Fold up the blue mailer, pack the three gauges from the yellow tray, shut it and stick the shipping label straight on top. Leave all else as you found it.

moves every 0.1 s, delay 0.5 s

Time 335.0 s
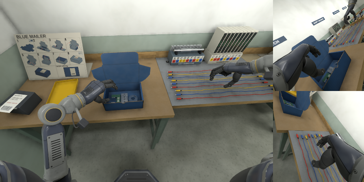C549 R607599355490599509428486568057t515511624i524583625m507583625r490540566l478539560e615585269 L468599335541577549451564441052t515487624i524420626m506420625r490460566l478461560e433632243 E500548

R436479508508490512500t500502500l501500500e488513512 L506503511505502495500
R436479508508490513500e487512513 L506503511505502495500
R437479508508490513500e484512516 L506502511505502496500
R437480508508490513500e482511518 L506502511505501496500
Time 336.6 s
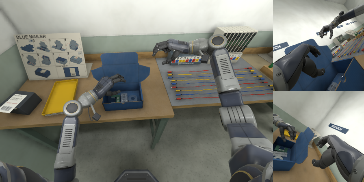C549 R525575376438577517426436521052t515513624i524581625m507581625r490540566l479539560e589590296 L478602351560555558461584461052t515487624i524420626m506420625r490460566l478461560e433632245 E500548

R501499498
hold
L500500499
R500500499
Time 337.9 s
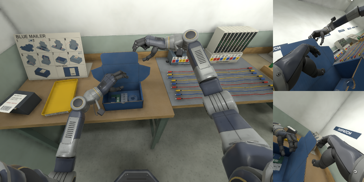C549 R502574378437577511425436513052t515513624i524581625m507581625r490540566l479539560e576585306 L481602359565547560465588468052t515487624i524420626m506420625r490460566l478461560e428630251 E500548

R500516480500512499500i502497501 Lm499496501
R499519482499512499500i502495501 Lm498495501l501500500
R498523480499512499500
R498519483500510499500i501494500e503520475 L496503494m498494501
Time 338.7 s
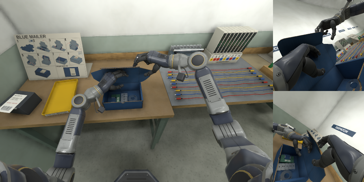C549 R504582357440576524429435529054t515513625i523584626m507581625r490540566l479539560e586606287 L480602362565547560465588469051t515487624i524420626m507422625r490460566l479461560e426629254 E500548

R499509503499504499500i499496499 L464504478m501503499
R498513503499507499500i499497499 L465504484500498500500
R498518502499511498500m500497500 L467503494500494500500
R498517502499510498500i500502500m500495500 L470503500499492500500
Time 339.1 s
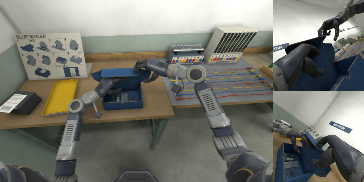C549 R504586353443576530433435535052t515513625i525580626m507581625r490540566l479539560e586611280 L476605355565547560466588468054t515487624i524420626m505417626r490460566l479461560e432632247 E500548

Ri500504500m500493499 L471503502499491500500
R507500502498499499500m499492499 L471504503499491501500
R521487501498494499500m499492499 L471504503500491501500
R536479501499493499500 L471503502500490500500
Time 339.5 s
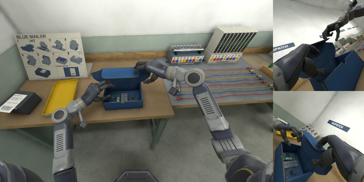C549 R504588353444575535436434540052t515513625i524577625m506583626r490540566l479539560e585614277 L461607346564547561466588468053t515487624i524420626m506420625r490460566l479461560e439633241 E500548

R547480502500497499500e521485500 L471502501500490500500
R551491503502504501500m500502500e514499485 L475502504500491501500
R550507504505512505500m500504501e499518468 L479502509500493501500
R536527505508517509500e480535451 L482502512499494500500
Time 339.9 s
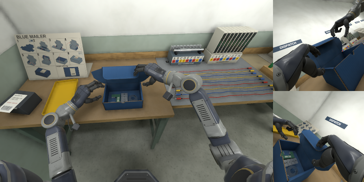C549 R504591354447576539439435545052t515513625i524580625m507582625r490540566l479539560e584616274 L448609347555547569471588463052t516487624i524420626m506420625r490460566l479461560e441633240 E500548

R514544505513519513500e460542438 L483502513500494500500
R497549508515518514500e447536443 L486502514500495500500e485498503
R491542518512515511500e455521469 L493500517
R490534527508510507500e477507496 L498500520
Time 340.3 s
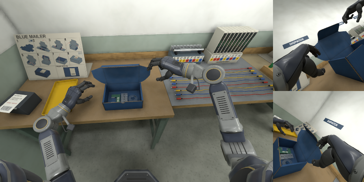C549 R523584354446576538437435542050t515513625i524580625m506577625r490540566l479539560e591612272 L435610349544548576476588459052t515487624i524420626m506420625r490460566l479461560e441633239 E500548

R491526534504505503500e502498518 L502500521
R494515532e511494525 L502499517
R497505517 L501499508
L501499501
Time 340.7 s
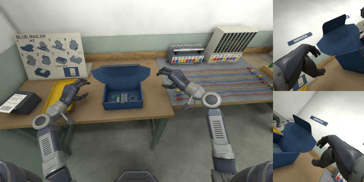C549 R531600358447557563463418543052t515513625i524580625m506580626r490540566l479539560e576628249 L428611356538548579479588456052t515487624i524420626m506420625r490460566l479461560e435632242 E500548

hold
hold
hold
hold
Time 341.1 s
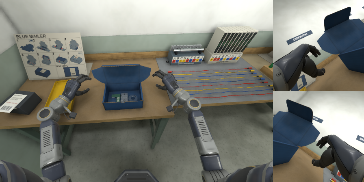C549 R528611372450549572473413540052t515513625i524580625m506580626r490540566l479539560e573629253 L428612364538549579479587456052t515487624i524420626m506420625r490460566l479461560e428631245 E500548

hold
L501499499
hold
hold
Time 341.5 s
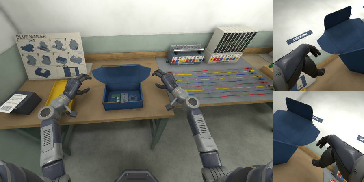C549 R528611373450548572472412540052t515513625i524580625m506580626r490540566l479539560e573629254 L428611365538548579479588456052t515487624i524420626m506420625r490460566l479461560e428631246 E500548

hold
R492499502 L507499505
R485499504500501500500 L513499509
R486499499 L513499505500501500500
R491499492 L510500498
R496500486499500500500 L507500490499500501500
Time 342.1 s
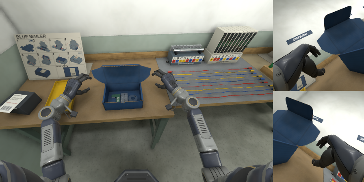C549 R528611373450548572472413540052t515513625i524580625m506580626r490540566l479539560e573628254 L428612365538548579479588456052t515487624i524420626m506420625r490460566l479461560e428631246 E500548

R498501482498500499500 L505500484499501501500
R497501481498499498500i501501501 L506501481498502501500
R496502481497498497500e498502488 L507502482496502502500
R495502482496497497500 L509502483495503503500
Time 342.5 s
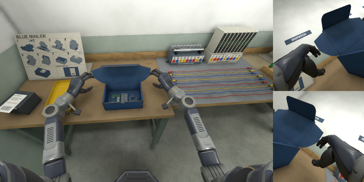C549 R523611374451549572472413540052t515513625i524580625m506580626r490540566l479539560e573628255 L432611367538549579479587456052t515487624i524420626m506420625r490460566l479461560e427631247 E500548

R493501482495496496500 L511501483495504503500i502500499
R491498483495495496500 L512498484495505504500
R490495484495494496500 L514496485495506504500
R489492484496493496500 L515492485495507503500i502499500
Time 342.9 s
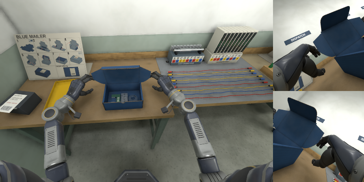C549 R522612368452551572472414542051t515513625i523580625m506580626r490540566l479539560e570630249 L434612362538550578478586455052t515487624i522420626m506420625r490460566l479461560e432632244 E500548

R488489485496493496500 L515489486495507503500i502498501
R486487488496492496500i501500499 L516488490495508503500
R483488492497491497500i502500499 L519488495496510503500
R481490498498492498500 L520490501498508502500i500498500
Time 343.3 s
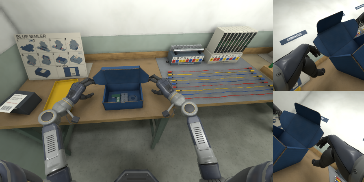C549 R520612361451558565466418546052t515513625i523581626m506580626r490540566l479539560e569631246 L437613355539557572473582450052t515487624i523421625m506420625r490460566l479461560e436632241 E500548

R481493503499494499500i501502500 L519492505499506501500
R482494505i501503500 L517493507
R488495505 L512495507
R511496503i500503501e509495503 L489496502i500497500e488496503
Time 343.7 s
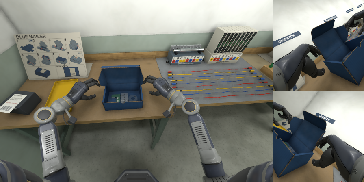C549 R514608355449565556456424547051t515513625i523579626m506580626r490540566l479539560e574629249 L444609350543564563464577447052t515487624i525420625m506420625r490460566l479461560e433632242 E500548

R535496501 L465496496
R546494502499499501500 L455494495499501499500
R542492506497496502500i499501500 L458492500498504498500
R528488520493491503500i499500500 L470487515494509496500i499501500
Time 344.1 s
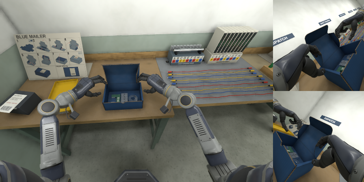C549 R506605355445567550450426545051t515513625i525579625m506580626r490540566l479539560e579625258 L452606352548567557457574448052t515487624i524420625m506420625r490460566l479461560e427630246 E500548

R512482533489486505500i499499500 L484481530490514493500i499502500
R503477539487484507500 L492478538488516491500
R500477536488485508500 L494478536489515491500i500501500
R500484520493491505500 L497485521494509495500
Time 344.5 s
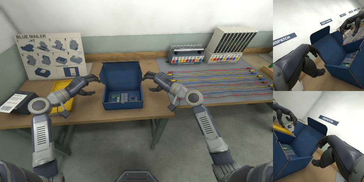C549 R517603357444567549450426545052t515513625i525581626m506580626r490540566l479539560e583624257 L441604352548567556457574448053t515487624i524418625m506420625r490460566l479461560e421628248 E500548

R501493504 L499493505
L500498497500499500500
hold
hold
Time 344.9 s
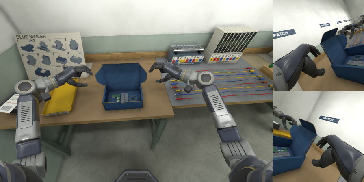C549 R524597368432568527447429546052t515513625i523581626m506580626r490540566l479539560e592610276 L433597362564568537455572447053t515487624i523419625m506420625r490460566l479461560e403615265 E500548

hold
R500501501
R501500500 L500500499
hold
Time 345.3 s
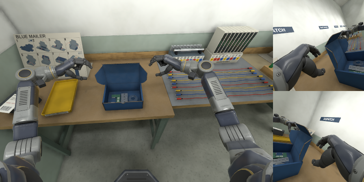C549 R523592373427567517446429546052t515513625i523581626m506580626r490540566l479539560e591604284 L432593367570566527454571447052t515487624i524419625m506420625r490460566l479461560e400608273 E500548

hold
hold
R486497503e497496507 L515497506e500497505
R471495507e493493513 L529494512
